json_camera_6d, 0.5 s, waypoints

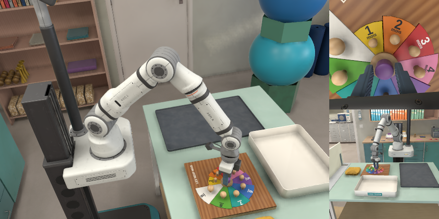R 258 285 1195, 6 80 59, 46 -55 70, 35. Base. Camera 1005, -6 -80 -59
{"arm": {"position": [0.258, 0.285, 1.195], "rotation": [-0.885, -0.235, 0.401, 0.461, -0.547, 0.699], "gripper": 0.035}, "base": [0.000, 0.000, 0.000]}

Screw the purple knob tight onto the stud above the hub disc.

{"arm": {"position": [0.259, 0.285, 1.195], "rotation": [-0.577, -0.460, 0.675, 0.815, -0.382, 0.437], "gripper": 0.022}, "base": [0.000, 0.000, 0.000]}
